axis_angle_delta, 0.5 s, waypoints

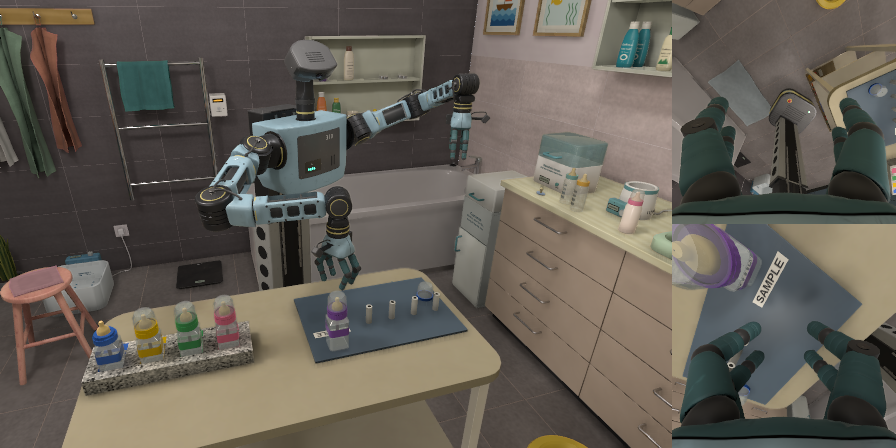R 440 -260 144, -1 0 -100, -100 -5 1, 47, tips 19 -31 131, 19 32 131, -19 32 131, -19 -31 131. L 428 364 369, 0 0 -100, 52 -86 0, 112, tips 19 66 131, 19 -66 131, -19 -66 131, -19 66 131. Base. Camera 1104 -968 757, -62 66 -42, 73 69 0

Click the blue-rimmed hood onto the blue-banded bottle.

right position: 9.5 20.5 -4.9; rotation: 0.02 -0.03 1.00 14.0; gripper: 4.7; thumb: 0.0 -0.1 0.0; index: 0.0 0.0 0.0; middle: 0.0 0.0 0.0; ring: 0.0 0.0 0.0
left position: 0.0 0.1 0.0; rotation: -0.79 0.60 -0.14 0.1
base: 0.0 0.0 0.0
